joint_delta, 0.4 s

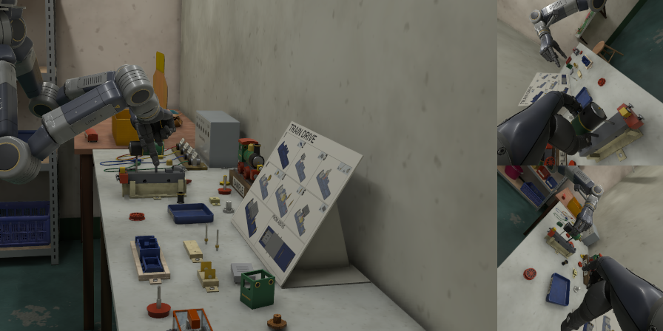R joints 59 33 -45 98 72 -93 -72, 471 -217 201, 30 14 -94, 21 96 21, 72, tips 15 -12 123, 15 106 124, 6 43 74, -10 40 67, -21 39 60. L joints 53 43 -72 93 77 -71 -69, 479 100 151, 26 -14 -95, 0 99 -15, 36, tips 15 -22 124, 23 -73 125, 7 -73 125, -10 -43 56, -22 -42 51. Torso joints 651. Base. Camera 269 -1730 517, 27 94 -22, 96 -27 5

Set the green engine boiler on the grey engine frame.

R500500500500500500500499t500500500i500500500m500500500r500500500l500500500 L504488493491493506486485t501484496i499508498m500509497r500500500l501501501 B500500500
